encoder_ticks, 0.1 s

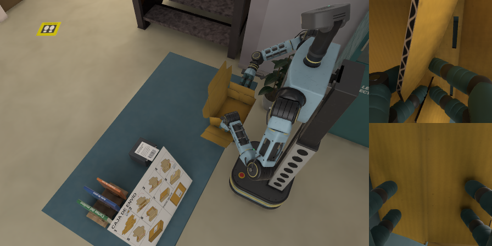R joints -1 58 -38 100 129 -53 -107, 331 -130 880, 1 94 -35, 0 35 94, 71, tips 18 -43 131, 19 44 130, -19 44 131, -19 -43 131. L joints -8 43 -36 123 32 -64 -48, 331 119 818, 22 -35 -91, 10 94 -33, 0, tips 18 5 130, 19 -10 131, -19 -9 132, -19 6 130. Torso joints 777. Base. Camera 108 932 2121, 29 -46 -84, -88 -48 -4
2041,2705,1614,3189,3520,1444,830,71,18,-43,131,19,44,130,-19,44,131,-19,-43,131,1959,2534,1640,3449,2417,1314,1506,0,18,5,130,19,-10,131,-19,-9,132,-19,6,130,777,0,0,2048

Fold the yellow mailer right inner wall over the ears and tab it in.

2055,2693,1594,3187,3508,1458,837,70,18,-42,131,19,43,131,-19,43,131,-19,-43,131,1909,2544,1642,3450,2369,1424,1495,0,19,-4,126,19,11,120,-19,13,119,-19,-13,121,776,0,0,2048
